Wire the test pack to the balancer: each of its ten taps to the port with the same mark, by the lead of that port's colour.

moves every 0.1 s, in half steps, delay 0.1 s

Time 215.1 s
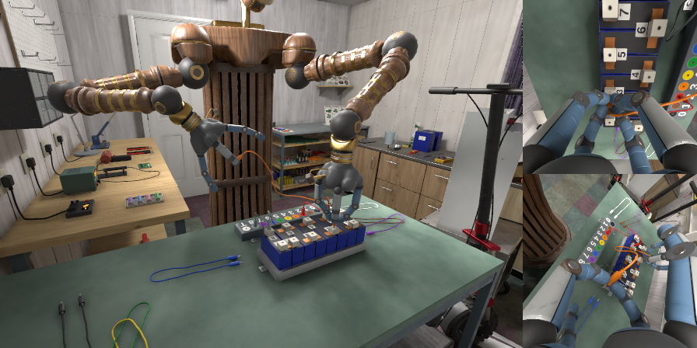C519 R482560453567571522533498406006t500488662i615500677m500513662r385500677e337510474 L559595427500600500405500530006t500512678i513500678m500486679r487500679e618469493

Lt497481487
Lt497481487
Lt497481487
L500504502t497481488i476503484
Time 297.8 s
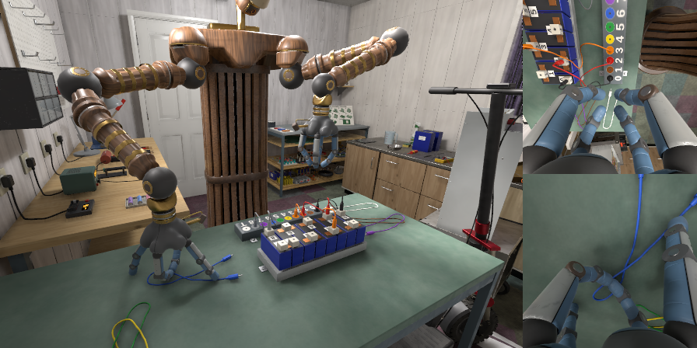C519 R437629400499600500492500400000t500493663i629500671m500508663r383500677e366501451 L555569488500600499405500530030t500525679i525500679m500476679r475500679e634456542

Rt500486500i516500488m500514500r480500488
Rt500486502i516500487m500515502r484500489
Rt500492502i509500492m500509503r490500492
Rt500498501i504500496r492500493
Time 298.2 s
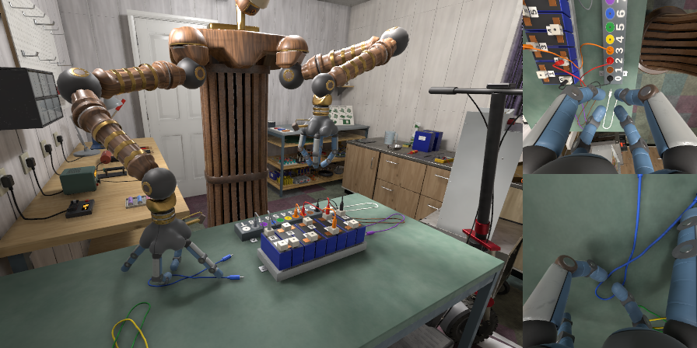C519 R437629400500600500492500400022t500479662i643500660m500520662r360500663e365501451 L555569488500600499405500530030t500525679i525500679m500476679r475500679e634456542

hold
hold
Rr497500497
R500486502
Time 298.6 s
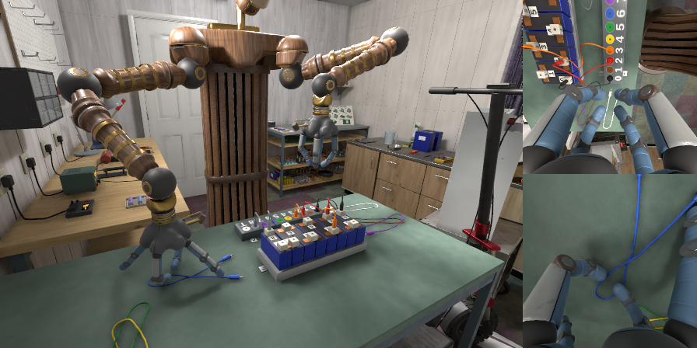C519 R437629400500600500492500400024t500478663i646500658m500522663r357500660e365501451 L555569488500600499405500530030t500525679i525500679m500476679r475500679e634456542

R500460504
R504444504500494500500e494466500
R512446501500476500500e508466492
R522454499500458500500e514474489
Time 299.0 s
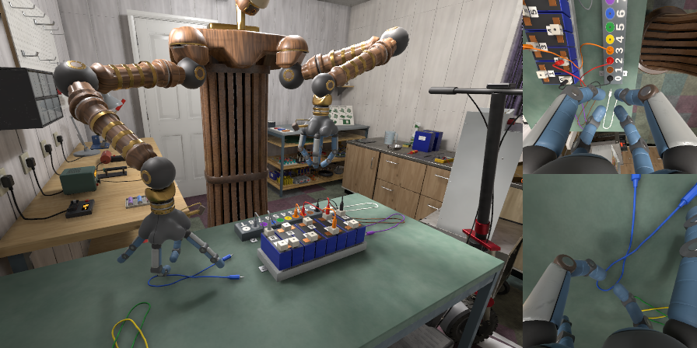C519 R438620400500600499496499400024t500478663i646500657m500522663r356500660e364496452 L555569488500600499405500530030t500525679i525500679m500476679r475500679e634456542

R530462499500444500500e521482485
R532466499500434500500e525478483
R534468498500432500500
R536466498500432500500
